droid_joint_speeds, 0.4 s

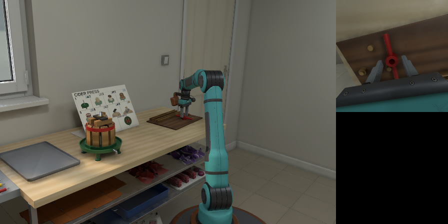R joints 32 17 91 0 72 -43, 701 -395 45, 0 0 -100, -20 98 0, 52. Base. Camera -733 1117 671, 70 -66 -28, -68 -74 4

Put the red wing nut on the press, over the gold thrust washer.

[0.00, 0.01, 0.03, 0.02, -0.05, -0.01, 0.89, 0.000, 0.000, 0.000]
